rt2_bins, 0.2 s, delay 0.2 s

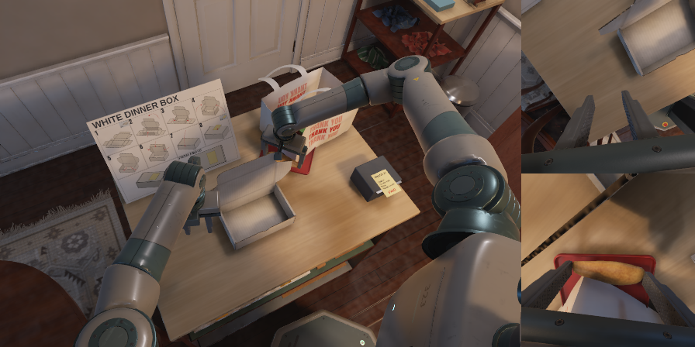R 474 -547 51, -1 -17 -99, 100 -2 0, 118. L 581 -150 206, 0 0 -100, -89 -47 0, 46. Base. Camera 329 134 1106, 16 -48 -86, -93 -37 4

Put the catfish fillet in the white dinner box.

0 122 129 133 131 128 129 31 128 128 128 128 128 128 163 128 128 128
